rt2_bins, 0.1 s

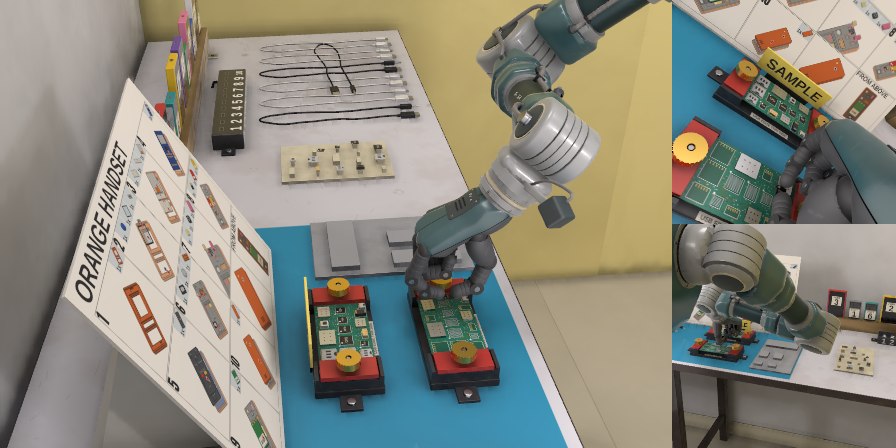R 449 24 42, 1 1 -100, 100 -8 1, 0, tips 18 35 106, 19 56 108, 7 44 70, -10 41 62, -22 40 56. Base. Camera 631 740 616, -7 -84 -54, -100 9 -2

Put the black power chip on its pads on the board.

0 128 128 127 128 128 128 255 128 128 128 128 128 128 128 128 128 128 128 128 128 128 128 128 128 128
